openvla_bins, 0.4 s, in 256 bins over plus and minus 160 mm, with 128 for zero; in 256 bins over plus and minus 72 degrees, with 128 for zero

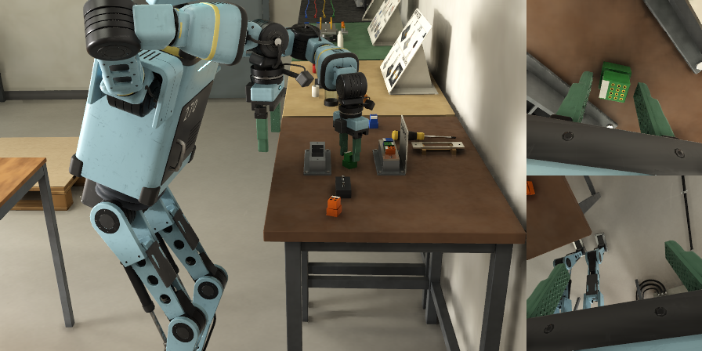R 14 -84 1395, 3 92 40, -23 40 -89, 110. L 254 -62 1920, 3 91 40, 49 34 -80, 48. Base. Camera 758, -3 -92 -40

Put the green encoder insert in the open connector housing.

128 128 128 128 128 128 255 128 128 128 128 128 128 19 128 128 128
